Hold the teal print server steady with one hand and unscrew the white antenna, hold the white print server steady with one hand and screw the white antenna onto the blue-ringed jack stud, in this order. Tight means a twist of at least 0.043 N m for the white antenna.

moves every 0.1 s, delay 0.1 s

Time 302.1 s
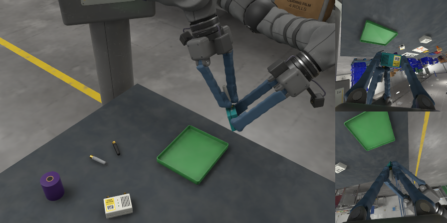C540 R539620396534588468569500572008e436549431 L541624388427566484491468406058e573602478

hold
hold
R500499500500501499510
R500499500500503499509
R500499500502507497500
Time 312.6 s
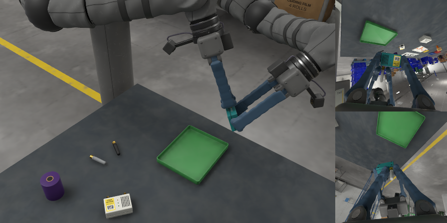C540 R539619396534588468516529595009e435575427 L541625388427566484491467406058e573602478

R500500500
hold
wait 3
R500499500491479508500
R500499500483457516500
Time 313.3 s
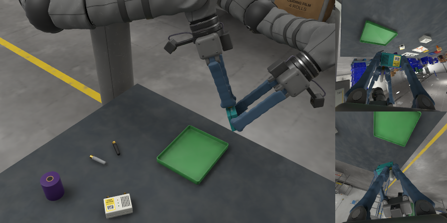C540 R539619396534588467521527594008e435576427 L541625388427566484491467406058e573602478

R500498500476440522500
R499498501475434524500
R499497501474433525500
R499497501474433525500
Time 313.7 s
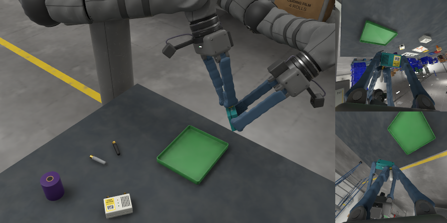C540 R539619396534588467462545581008e434571426 L541624388426566484491467406058e573602478

R499497501474433525500
R499498501474433525500
R499498501474433525500
R500498501474432525500
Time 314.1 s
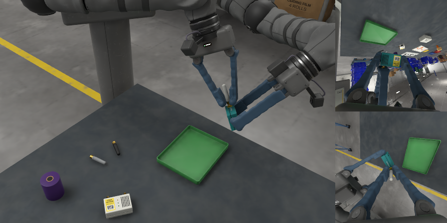C540 R539619396534588467410540515008e434564427 L541624389426566484491467406058e573602478

R500498501474432525500
R500498501474432525500
R499498501474433525500
R499498501474433525500
